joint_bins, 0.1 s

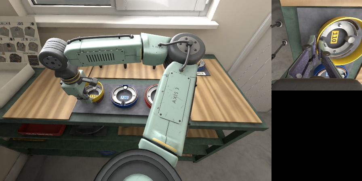R joints 26 109 -79 123 105 -90 8, 554 240 66, 11 -1 -99, 99 0 11, 3. Torso joints 564. Base. Camera 235 3 492, 67 3 -74, 4 -100 0

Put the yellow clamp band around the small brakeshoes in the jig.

128 127 127 129 127 129 128 0 128 128 128 128
